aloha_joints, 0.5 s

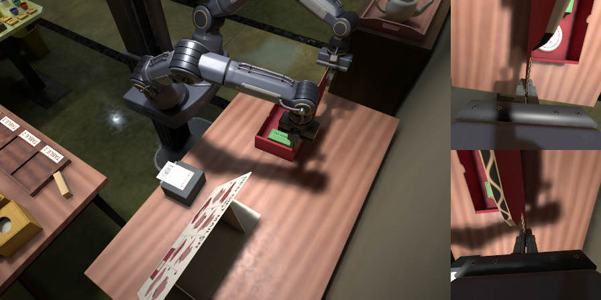R joints -1 51 9 56 -25 77 -77, 620 -180 178, 0 5 -100, 100 1 0, 3. L joints -4 50 3 60 -15 71 -78, 614 156 165, 0 -14 -99, -100 -2 0, 3. Torso joints 498. Base. Camera 739 -731 955, -33 45 -83, 86 50 -7
[-0.076, 0.880, 0.047, 1.047, -0.262, 1.243, -1.360, 0.03, -0.025, 0.891, 0.159, 0.981, -0.428, 1.339, -1.343, 0.02, 0.498, 0.000, 0.000, 0.000]

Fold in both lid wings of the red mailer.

[-0.095, 0.844, 0.016, 1.114, -0.244, 1.194, -1.213, 0.00, -0.037, 0.857, 0.130, 1.042, -0.408, 1.302, -1.192, 0.00, 0.498, 0.000, 0.000, 0.000]
